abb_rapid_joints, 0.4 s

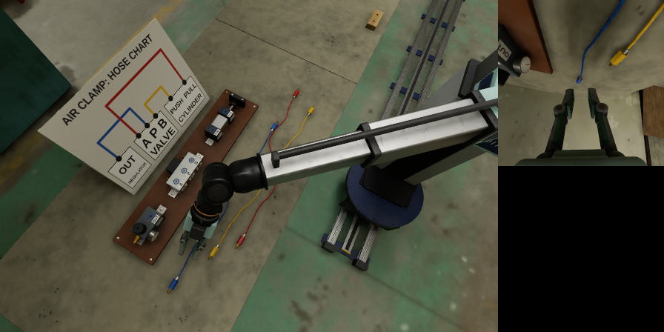R joints 47 83 220 205 36 -57 105, 800 -648 83, 67 -1 -74, -19 96 -19, 24. Torso joints 689. Base. Camera 773 -520 793, -34 -14 -93, -49 87 4
MoveAbsJ [47.2,83.0,220.3,205.4,35.6,-56.6,104.5], vmax, fine, tool0;
g_MoveTo 24.5;
Set_torso [688.7];
Set_base [0.0,0.0,0.0];

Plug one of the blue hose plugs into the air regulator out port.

MoveAbsJ [45.2,81.0,236.8,222.1,38.4,-52.3,118.4], vmax, fine, tool0;
g_MoveTo 24.0;
